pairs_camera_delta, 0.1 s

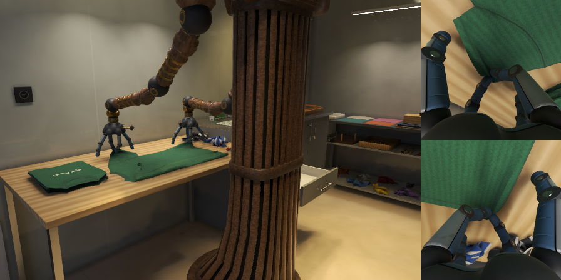R -150 10 2099, 0 97 22, -27 -22 94, 0, tips 0 -12 177, 115 0 177, 0 6 174, -115 0 177. L -583 66 1828, 0 98 22, 72 15 -68, 0, tips 0 11 176, 116 0 177, 0 -8 174, -115 0 177. Base. Camera 1319, 0 -98 -22

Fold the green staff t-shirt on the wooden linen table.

R: position x=+1 y=-6 z=-3 rotation rx=+1.3 ry=-1.7 rz=+0.5 thumb thumb_x=+0 thumb_y=+26 thumb_z=-20 index index_x=+0 index_y=+0 index_z=+0 middle middle_x=+0 middle_y=-34 middle_z=-30 ring ring_x=-1 ring_y=+0 ring_z=+0 | L: position x=+3 y=-20 z=-8 rotation rx=+1.3 ry=-0.3 rz=+1.2 thumb thumb_x=+0 thumb_y=-26 thumb_z=-19 index index_x=+1 index_y=+0 index_z=+0 middle middle_x=+0 middle_y=+34 middle_z=-28 ring ring_x=+0 ring_y=+0 ring_z=+0 | base forward=+0 left=+0 turn_left=+0.0
